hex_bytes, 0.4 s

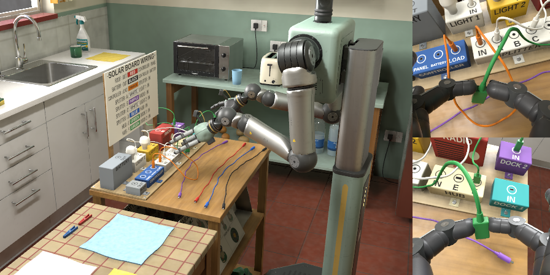R 42 799 2210, -73 64 24, 16 -18 97, 11, tips 0 -15 129, 23 78 145, 0 13 130, -23 89 140. L -77 802 1903, -70 64 32, 57 23 79, 10, tips 0 15 130, 23 -78 145, 0 -12 131, -23 -77 145. Base. Camera 947, 0 37 93, 100 -1 0

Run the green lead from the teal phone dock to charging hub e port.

7987F57B279497EA81FFF8008008008008008008008008008008008007FB9237D08C19664E6FFF800800800800800800800800800800800800800800800
